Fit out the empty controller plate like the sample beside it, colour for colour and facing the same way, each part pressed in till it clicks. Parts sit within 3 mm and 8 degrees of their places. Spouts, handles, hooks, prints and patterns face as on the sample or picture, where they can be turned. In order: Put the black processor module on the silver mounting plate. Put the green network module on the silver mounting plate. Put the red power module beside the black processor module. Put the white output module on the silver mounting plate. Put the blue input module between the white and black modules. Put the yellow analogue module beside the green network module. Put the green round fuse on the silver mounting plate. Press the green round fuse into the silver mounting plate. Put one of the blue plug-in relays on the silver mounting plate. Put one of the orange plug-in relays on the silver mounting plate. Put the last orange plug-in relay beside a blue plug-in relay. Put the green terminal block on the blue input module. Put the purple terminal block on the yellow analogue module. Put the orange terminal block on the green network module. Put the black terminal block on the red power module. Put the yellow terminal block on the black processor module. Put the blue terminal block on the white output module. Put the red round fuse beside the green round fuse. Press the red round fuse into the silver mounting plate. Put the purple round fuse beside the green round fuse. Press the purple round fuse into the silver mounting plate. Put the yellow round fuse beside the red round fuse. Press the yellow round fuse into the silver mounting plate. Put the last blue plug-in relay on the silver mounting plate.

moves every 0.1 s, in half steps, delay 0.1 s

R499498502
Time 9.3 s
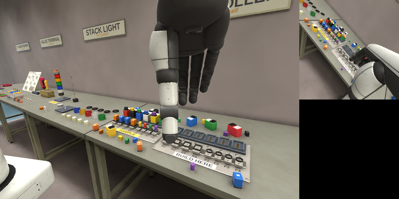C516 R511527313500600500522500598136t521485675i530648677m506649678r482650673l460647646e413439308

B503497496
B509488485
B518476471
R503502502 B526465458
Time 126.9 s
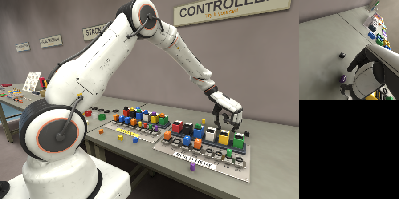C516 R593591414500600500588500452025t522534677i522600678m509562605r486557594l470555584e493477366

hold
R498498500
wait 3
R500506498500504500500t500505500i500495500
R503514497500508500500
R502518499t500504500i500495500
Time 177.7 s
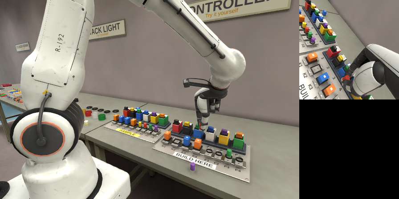C516 R557576387500600503507497600003t522547676i523579678m509564589r486561580l469559572e476456332

R542548428
R535546440
R525534457
R515522473499498498500
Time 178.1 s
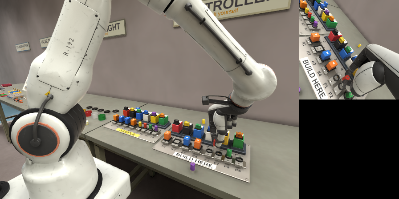C516 R564586373499600503507498600003t522547676i523579678m509564589r486561580l469559572e486460329

R507508487
hold
hold
hold
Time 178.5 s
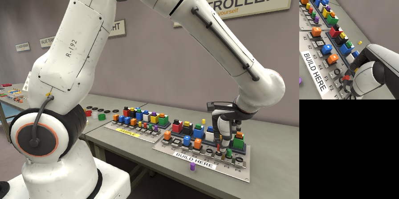C516 R566587372500600502506498600003t522547676i523579678m509564589r486561580l469559572e488461329

hold
hold
R495500503
hold
R498498501
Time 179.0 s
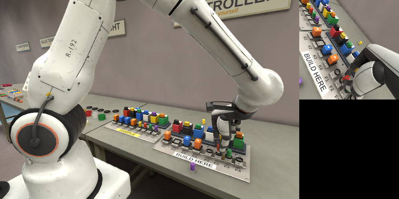C516 R565587372500600502506498600003t522547676i523579678m509564589r486561580l469559572e487461329

hold
hold
R500502500
R500506500
R500510500
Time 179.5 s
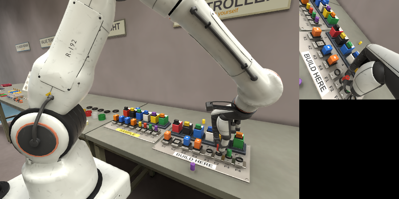C516 R565587372501600502506498600003t522547676i523579678m509564589r486561580l469559572e487461329

R500510500
R498510500
R498506500
R498504500
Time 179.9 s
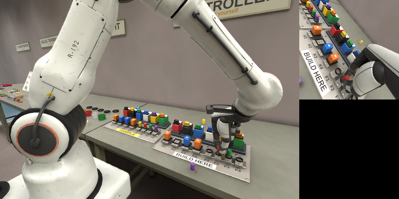C516 R566590372500600502506498600003t522547676i523579678m509564589r486561580l469559572e489462329

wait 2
R498502500t501508498i501492497
R498500500t500501500i500499500
Rt500499500i500501500
R498498500t500498500i500501500
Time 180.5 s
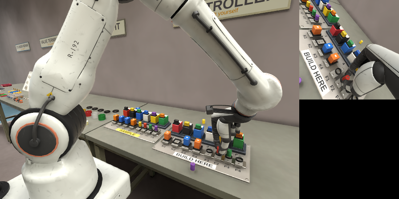C516 R566590372500600502506498600005t521546677i523580679m509564589r486561580l469559572e489462329

Rt500498500i500502500
Rt501498500i500502500
Rt500492500i498512499m500499506r500500504l501498503
R498496500t500488500i498517500r500499506l501496505
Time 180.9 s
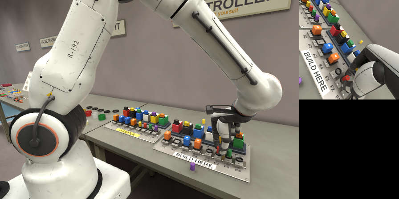C516 R566590372500600502506498600008t521544677i523582679m509564589r486561580l469559572e489462329

R498480500t500489500i499515500m500498511r500495507l501497508
R499466498t500495500m499500506r500498507l500499505
R500468490t500501500m499502505r500499507l501500503
R499480479498500500500t500502500m500500503l501500502
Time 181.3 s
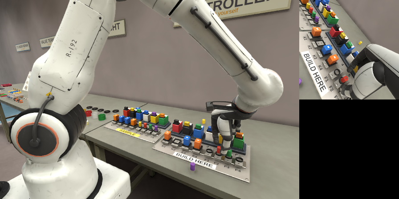C516 R566586372501600502506498600027t521532677i522599678m509562600r486557588l469556580e487461329

R500490467m500500503r500500503l501500502
R499498461m500500503l500500503
R498504467498500501500m500500503r500500501
R498506481
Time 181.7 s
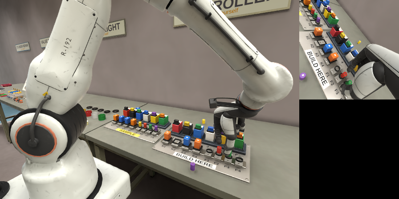C516 R566583366501600501506499600026t522534677i522600678m509563603r486557593l470555583e485460327

R498516493
R495528497
R493538496498500501500i499499500
R493546494i499499500
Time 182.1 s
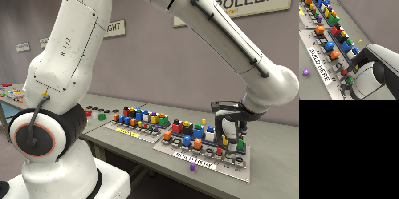C516 R566585364501600503506497600026t522534677i522599678m509562605r486557594l469555584e486460326

R492548490
R495542488
R498522493
R500498500i500499502
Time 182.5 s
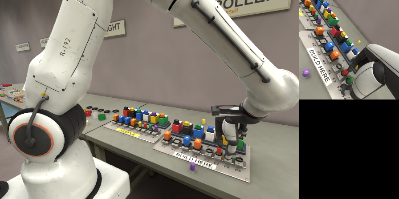C516 R565585363501600506507494600026t522534677i521600677m509562605r486557594l469555584e487460325

R494482501
R480472497i500497501
R451476490496498499500i500499499
R423494486498494500500
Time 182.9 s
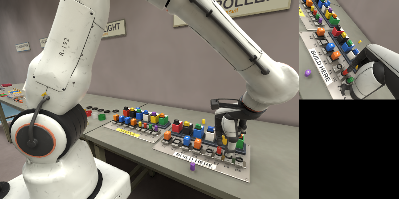C516 R562581362500600501506499600026t521534677i521599679m509562605r486557594l469555584e480457325

R410514482498494500500
R410526482498494501500
R424530484500496502500
R439528488500496502500
